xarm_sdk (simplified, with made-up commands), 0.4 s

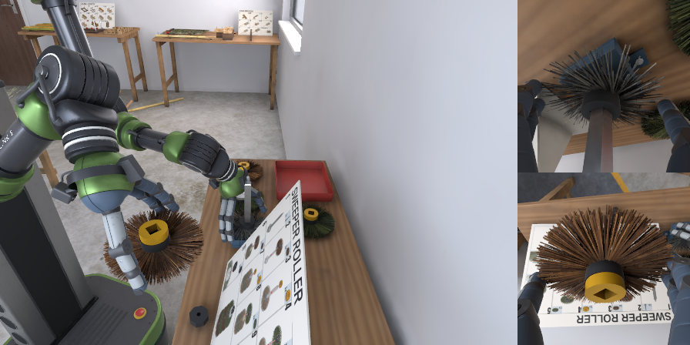R 561 -141 273, 35 13 -93, -34 94 0, 126, tips 0 -76 145, 12 75 146, -12 75 146. L 589 171 54, 35 -12 -93, 32 95 0, 126, tips 0 73 144, 12 -76 145, -12 -76 145. Base. Camera 802 -397 601, -26 80 -54, 94 33 3
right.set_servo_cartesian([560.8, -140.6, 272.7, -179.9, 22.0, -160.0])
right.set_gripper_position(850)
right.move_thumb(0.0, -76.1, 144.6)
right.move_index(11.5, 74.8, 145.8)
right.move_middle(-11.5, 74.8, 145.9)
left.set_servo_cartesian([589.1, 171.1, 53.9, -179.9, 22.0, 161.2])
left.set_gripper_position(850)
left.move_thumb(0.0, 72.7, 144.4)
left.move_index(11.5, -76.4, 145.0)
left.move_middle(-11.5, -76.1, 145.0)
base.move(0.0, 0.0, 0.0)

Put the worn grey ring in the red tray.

right.set_servo_cartesian([560.7, -140.8, 273.0, -179.9, 22.0, -160.0])
right.set_gripper_position(803)
right.move_thumb(0.0, -56.8, 150.9)
right.move_index(11.5, 61.9, 150.0)
right.move_middle(-11.5, 57.9, 150.9)
left.set_servo_cartesian([589.2, 171.1, 128.5, -179.9, 22.1, 161.2])
left.set_gripper_position(788)
left.move_thumb(0.0, 52.3, 149.3)
left.move_index(11.5, -60.1, 150.5)
left.move_middle(-11.5, -60.9, 149.7)
base.move(0.1, 0.0, 0.0)
